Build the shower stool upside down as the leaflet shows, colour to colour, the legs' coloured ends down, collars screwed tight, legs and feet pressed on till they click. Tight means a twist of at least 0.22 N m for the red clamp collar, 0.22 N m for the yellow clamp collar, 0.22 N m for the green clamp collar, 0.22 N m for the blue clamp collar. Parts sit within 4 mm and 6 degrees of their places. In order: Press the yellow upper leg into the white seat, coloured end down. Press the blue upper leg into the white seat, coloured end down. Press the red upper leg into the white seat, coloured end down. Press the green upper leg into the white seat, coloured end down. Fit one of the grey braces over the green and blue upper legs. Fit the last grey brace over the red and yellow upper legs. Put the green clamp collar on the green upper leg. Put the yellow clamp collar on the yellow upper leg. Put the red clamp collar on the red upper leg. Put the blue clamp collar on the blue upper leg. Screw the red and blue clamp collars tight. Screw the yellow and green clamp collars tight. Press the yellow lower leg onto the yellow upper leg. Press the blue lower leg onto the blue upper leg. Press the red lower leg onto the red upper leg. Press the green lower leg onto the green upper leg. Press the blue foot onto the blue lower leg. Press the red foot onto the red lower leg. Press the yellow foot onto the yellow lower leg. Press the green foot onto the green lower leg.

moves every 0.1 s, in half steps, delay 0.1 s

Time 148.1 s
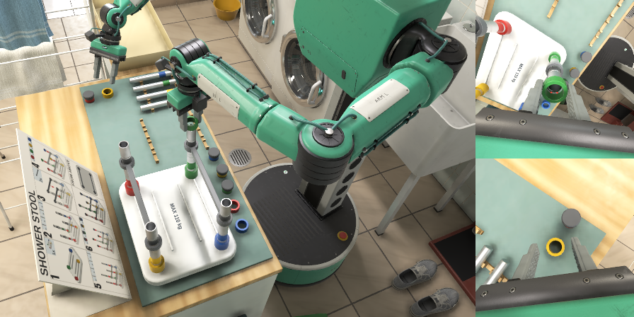C551 R407749525482586453407501537052e480658605 L486705438499600500573501569037e554647373

R504498499
hold
hold
L503502499
L504506499
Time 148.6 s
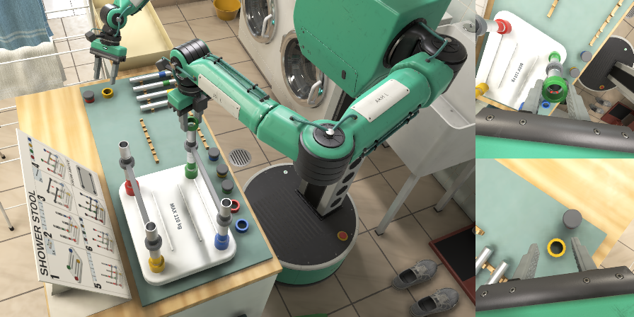C551 R407749525482586453407501537052e480658605 L487705438499600500573501569037e554647373

L504508499500488500500
R503498499 L503508499500470500500
R504528499 L503506499500444500500
R506566500 L503502499499422502500e499504502
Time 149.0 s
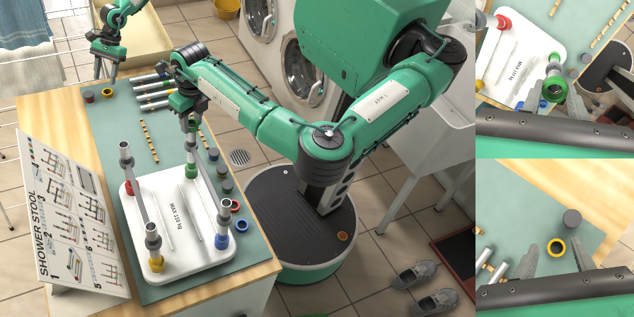C551 R407749525482586453407501537052e480658605 L487707438499600500566500575037e554649373

R506574500 L502500501499408502500
R504554499 L502500501500406500500
R504528501 L504502499500434500500e497504503
hold
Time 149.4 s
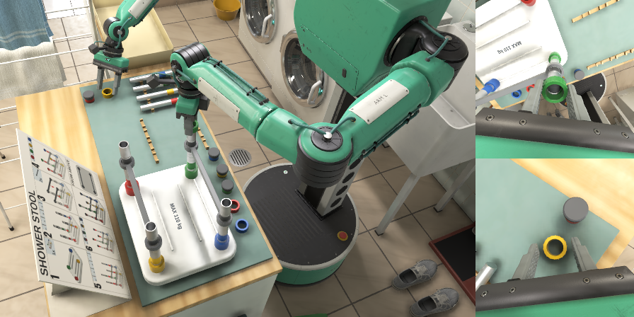C551 R407762525482586453407501537052e478663600 L486708438499600500511500599037e554650373

L504496499502494501500
hold
R503498499 L503500499500500500500
L503518499
